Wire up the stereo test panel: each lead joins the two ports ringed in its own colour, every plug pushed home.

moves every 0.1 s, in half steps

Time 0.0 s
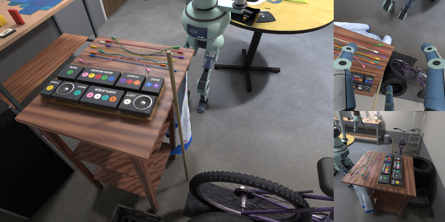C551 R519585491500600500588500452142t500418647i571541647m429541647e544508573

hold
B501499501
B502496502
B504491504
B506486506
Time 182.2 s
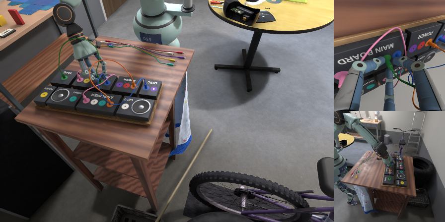C551 R419639411532586460557449435021t500480648i515509647m485509647e438541501

R504486494527500522500t500503499
R504488494527500522500
R502490496525500522500t500502499
R500492498515500513500
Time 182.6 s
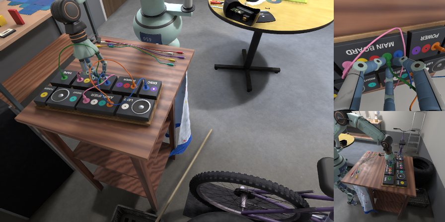C551 R419636411515597481564476427018t500483647i515509646m486508647e442543497

hold
hold
hold
R502500498t500506500i496498500m505497500
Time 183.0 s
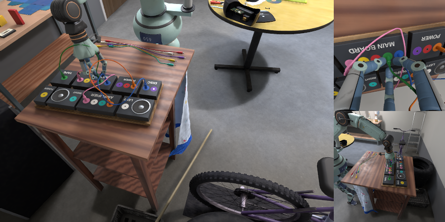C551 R419636411513598483564478426018t500483647i515509646m486508647e443544496

R504500498
Rt500506500i496498500m505497500
Rt500506500i496497500m505497500
Rt500502500i496497500m505497500
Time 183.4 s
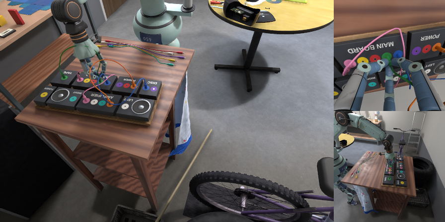C551 R419636410513598483564478426006t500490647i511506647m491505647e443544496

R498502502t500500499i496497500m501499499
R498504504t500508496i492496496m509495495
R498506504t500521488i478487483m524486482
R498510502t500530480i467481469m535480468
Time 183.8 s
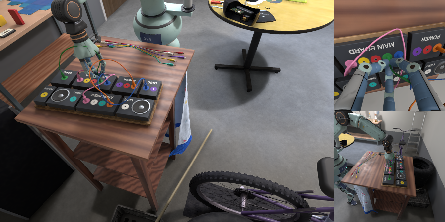C551 R419636411513598483564478426002t500492646i509505647m492504647e443543496

R500516500t500530477i464480464m537479462
R500520500t500527479i464482465m537480463
R500522500t500524481i464482465m537479463
Rt500523482
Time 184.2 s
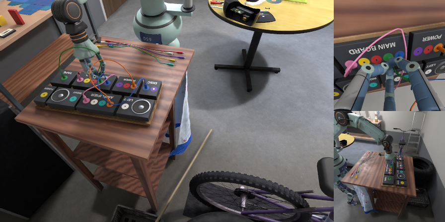C551 R418636411513597482564478426000t500501642i509498645m494506646e442543496

Rt500521484i465487469m534478465
Rt500517488i469490475m530479472
Rt500514491i473492480m526481477
Rt500510494i477494485m522483482
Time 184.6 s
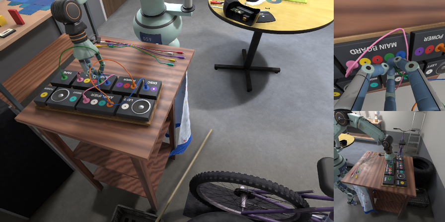C551 R418637411513597482564478426000t500501642i509498644m495507646e442544496

Rt500506497i481497490m518486487
Rt500503499i486500493m513488491
Rt500499501i491503497m508491495
R506518498t500498502i492504498m506493497
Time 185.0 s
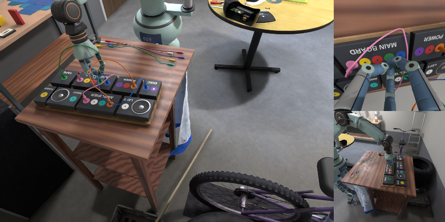C551 R418637411513597482564478426000t500500642i510498645m495506646e442544496

R506522498m506493496
R504522498m507494496
hold
hold
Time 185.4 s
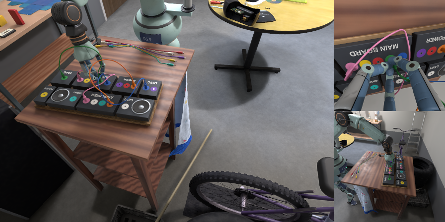C551 R418639411513598483564478426000t500499643i511499646m492505647e442545496

R506506496502500500500i490502496m510494494
Rt500501500i489501495m512493493
Rt500502499i487500494m513492492
Rm514491491
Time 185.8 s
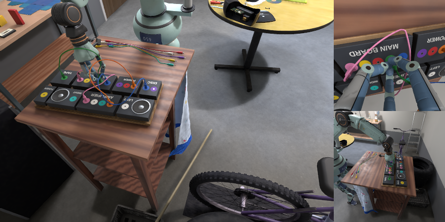C551 R418639411513598484564479426000t500500643i511499646m492506648e442545495

Rt500503498i486499493m515491490
Rt500504498i485499493m516490490
R506504498t500500501i489501495m510493493
R504502498t500495503i498502500m503498498
R502500500t500485503i507508501m493503499
Rt500485503i503509501m494503499
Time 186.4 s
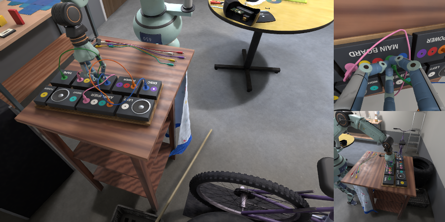C551 R418639411513598484564479426008t500491645i514502646m489506647e442545495

R502498498502500502500
R502494498508500506500t500496501i500504500
R504490496511500509500
R506488494513500511500
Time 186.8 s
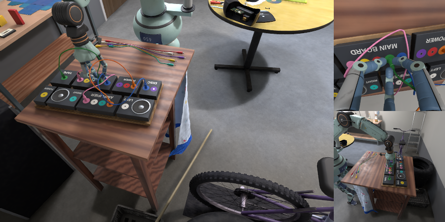C551 R418638411510599488564485425017t500484646i515507646m486508647e443546494

R506488496515500513500
R504488498515500513500
R504490496513500511500
R502494498
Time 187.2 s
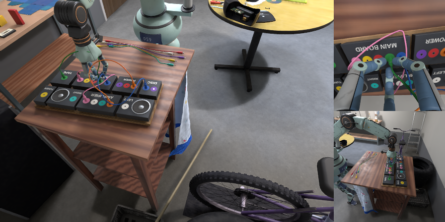C551 R419635410500600500565500424017t500484646i514508646m486508647e446550490

hold
hold
hold
R504502496t500505500i496498500m505497500
R506502494
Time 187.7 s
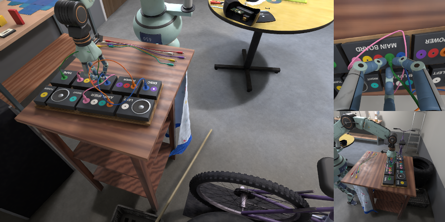C551 R420635410500600500565500424015t500485646i514507646m486508647e446550490

Rt500505500i496498500m505497500
R500500500t500505500i496498500m505497500
Rt500504500i496498500m505497500
R498500502t500505500i496498500m503498499
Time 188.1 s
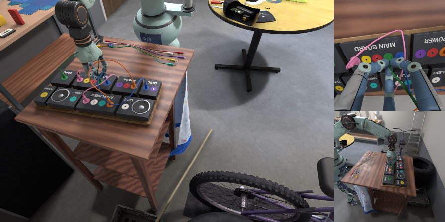C551 R420635410500600500565500424004t500491647i509505647m491505648e446550490

R498502502t500501499i499500499m503498498
R498504502t500511494i486492491m515491490
R500508502t500519488i476486482m526485481
R500510500i477487484
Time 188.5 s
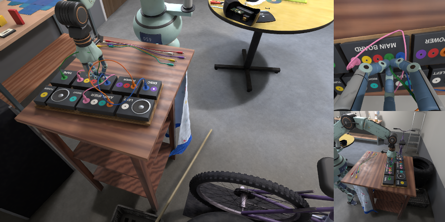C551 R420636410500600500565500424000t500493646i508504646m493504647e446550490

Rt500520488i475486481m527484480
Rt500522486i472485478m529483476
Rt500524484i470483475m531482473
hold
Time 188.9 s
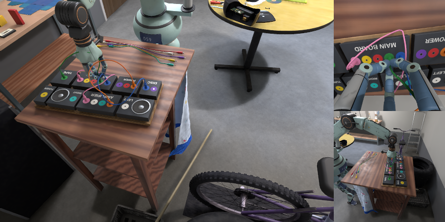C551 R420636410500600500565499424000t500494646i508504646m493504646e446550490

hold
R500512502
R500516502
R500520500
R502522500504500500500
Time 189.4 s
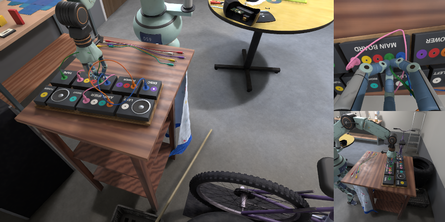C551 R419637410500600499565500424000t500494646i508504646m494504646e446550490

hold
R502514502
hold
R502514502502500498500
hold
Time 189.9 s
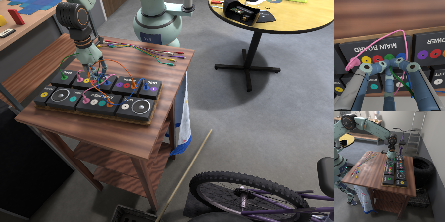C551 R419637410500600500565500424000t500494646i508504646m494504646e446551489

hold
R502508500t500523484m530482474
R502502500t500515490i478488484m522487483
Rt500500497i494497495m505497494
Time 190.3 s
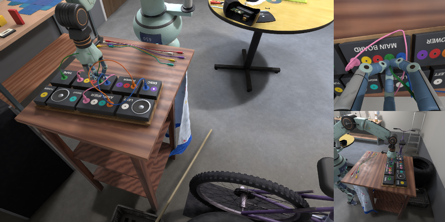C551 R419637410500600501565500424000t500493646i508504646m493504646e446551489

R500498500t500489501i506504501m492504500
R500472500502508500500t500488501i508506501m490506501
R500446500502516500500t500489502i509507502m490507502
R504446500t500496501i505503501m495503501
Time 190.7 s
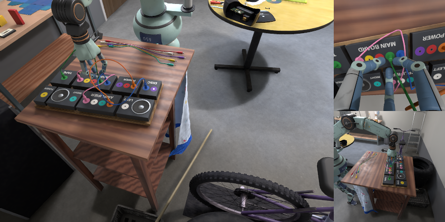C551 R419631410501600502560502420022t500480647i516509647m483509647e446551490

R506450498i501501500m499501500
R506460496498500500500t500501500
R506474498
hold
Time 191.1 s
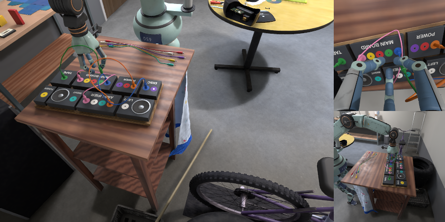C551 R420626410501600502559501420022t500481647i516510647m483510647e446549491

hold
hold
hold
hold
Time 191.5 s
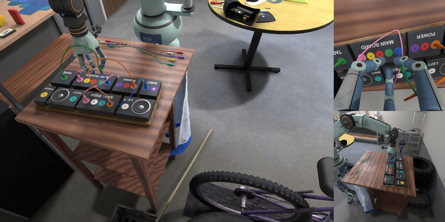C551 R420626410501600502559501420022t500481647i516510647m483510647e446549491

hold
hold
R498502502494500496500t500499500i501500500m499500500
R498502502491500491500
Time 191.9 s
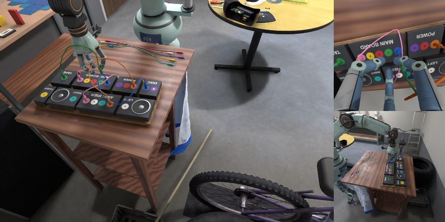C551 R420626410503600499559497420023t500480647i516510647m483510647e446548491

R500504502489500491500
R500504502487500491500
R498502502487500489500
R498504502489500489500
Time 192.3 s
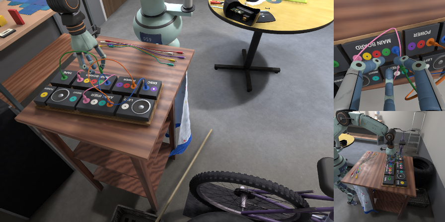C551 R420627410509599491559487420024t500480647i517510647m482510647e445544495

R498504502489500491500
R500504502489500491500
R500502502489500491500
R500502500487500491500
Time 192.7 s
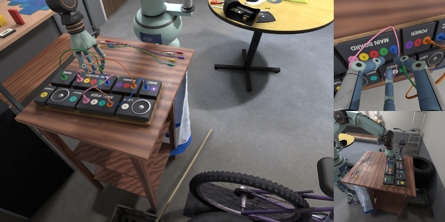C551 R420627410517597481558475422024t500480647i517510647m482510647e443541498

R498504500487500491500
R498504502489500491500
hold
R500500500498500498500
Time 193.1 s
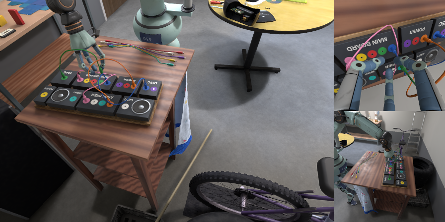C551 R420628410521594474556467424024t500480647i517510647m482510647e442539500

hold
hold
R504500504
R510500507
R514496505
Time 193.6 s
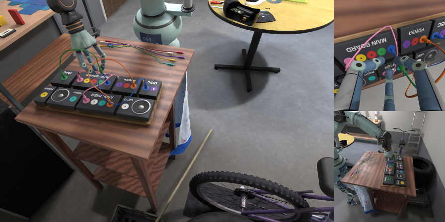C551 R421628411521594474556467424024t500480647i517510647m482510647e442538501

R516494499
R516492493
R517490487
R515488483
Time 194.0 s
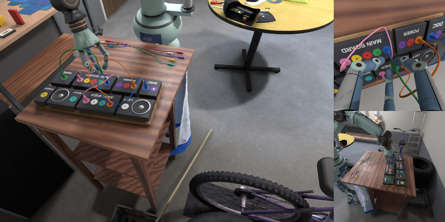C551 R424626410521594474556467424024t500480647i517510647m482510647e444538501

R513488483
hold
hold
R500500500
hold
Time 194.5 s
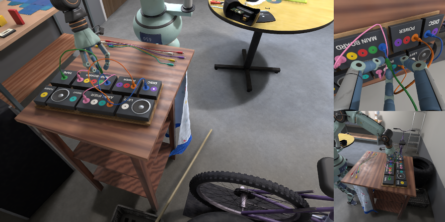C551 R426624407521594474556467424024t500480647i517510647m482510647e445538500

Rt500506500i495497500m505498500
R500502498
R500502496t500506500i495497500m505497500
Rt500506500i495497500m505497500
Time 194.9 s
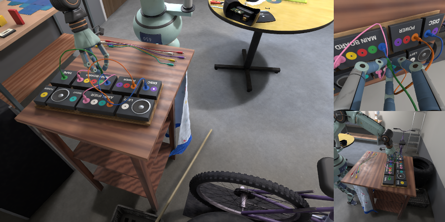C551 R426625407521594474556467424013t500486647i512507647m487507647e445539500

Rt500506500i495497500m505497500
Rt500502499i495497499m503498499
R498500500t500504497i496498497m505497497
R490498503t500507496i492496495m509495495
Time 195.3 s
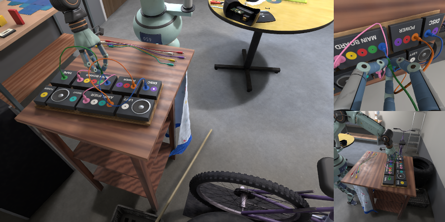C551 R426625407521594474556467424008t500489647i510506647m489506647e445539499

R481496509i492496495m509495495
R486496507
hold
hold
hold
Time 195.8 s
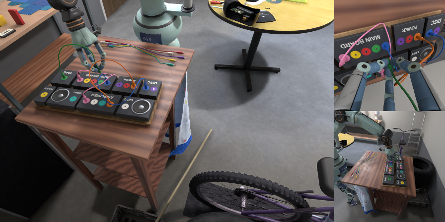C551 R423624408521594474556467424007t500489647i510505646m489506647e444539500

R496498504500522500500t500511495i487493492m514492492
R492496507502544500500t500517491i480488486m521488486
R494496508504552502500t500518489i478487484m523487483
R494496508504552502500
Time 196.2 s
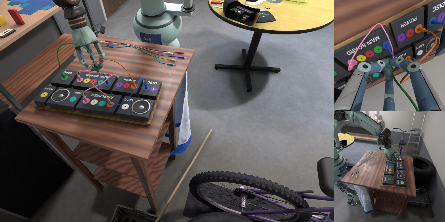C551 R422624409514595471535468412005t500491646i509505646m490506646e446535503

R492496507504550502500m523487484
R492498507504552502500
R494498506504552502500
R496500504504550502500
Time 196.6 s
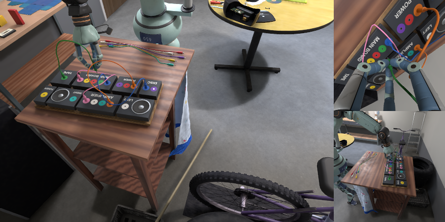C551 R420623410501596471498471404005t500491646i510504646m490506646e449532505

R498502500504550502500
R502504498504550500500
R502508498504552500500
R502512498504552502500
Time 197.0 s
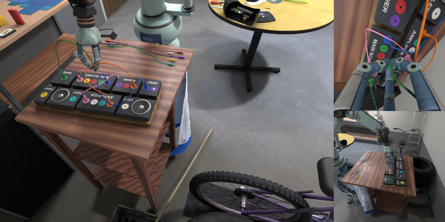C551 R420624410490596475462473411005t500491646i510504646m490506646e451533504

R502514498504552502500
R502516498502550502500
R502522498502540502500
R502526498502528500500
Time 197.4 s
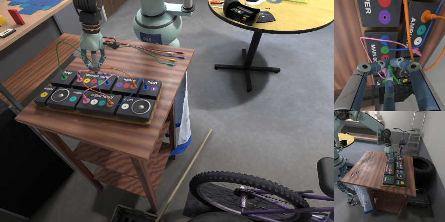C551 R420628410481597483434474429005t500491646i510504646m490506646e453536500

R502530498500516500500
R500534500
R500522500
hold
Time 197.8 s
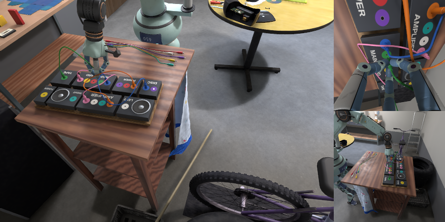C551 R420634410479597484429474434005t500491646i510504646m490506646e453538497

hold
hold
hold
hold
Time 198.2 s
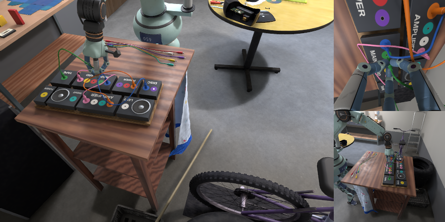C551 R420634410479597484429474434005t500491646i510504646m490506646e453538497

R500508500504500500500
R502514500506500500500
R502514500504500500500
R500510500502500500500
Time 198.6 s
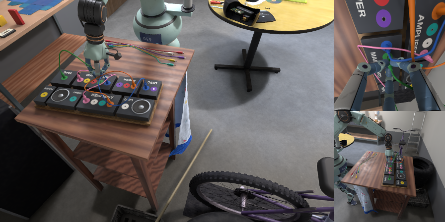C551 R420636410479597487429476433005t500491646i510504646m490506646e453540496

R498510500
R498510500
hold
hold
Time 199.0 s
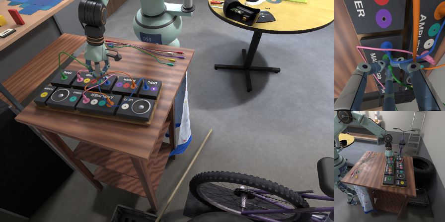C551 R420638410479597487429476433005t500491646i510504646m490506646e452541495

hold
R500510500
R500514500
R500516502
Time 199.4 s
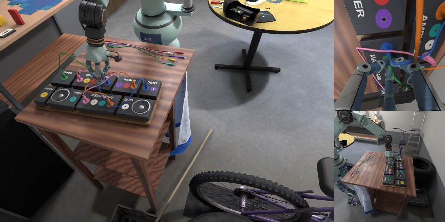C551 R420639410479597487429476433005t500491646i509505646m490506646e452541495

R500514502
R500516500
R498520500
R498522500
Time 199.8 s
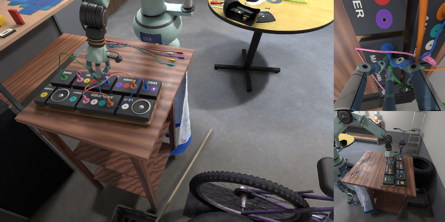C551 R420640410479597487429476434005t500492645i509505646m490507646e452542495

R498524502
R500518500
hold
hold
R498508500t500515491
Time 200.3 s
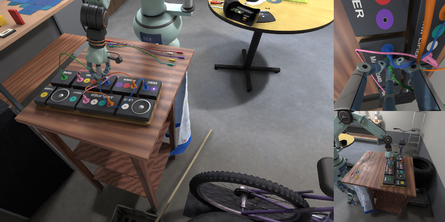C551 R420640410479597487429476434004t500492645i509505645m490507646e452542494

R500502500t500510494i485492490m516490489
R500502500t500499499i497499497m504497496
R500498502t500491501i505504501m495502500
R502472502500504498500t500490501i507505501m494503500
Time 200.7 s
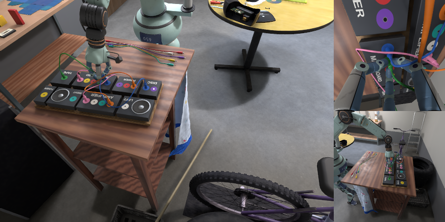C551 R420640411480597488429477434012t500486645i513506646m487508646e452542495

R504446502500508496500t500491502i506505502m494503501
R506446502t500497501i504503501m497501501
R506462502i501501500
R502482502m501500500
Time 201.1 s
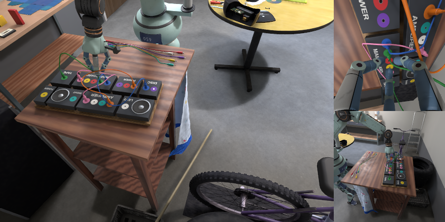C551 R422629411481597488427477436022t500481647i517510647m483509647e453538498

R500496500i499499500m501500500
hold
R500500500
R500496500500502498500
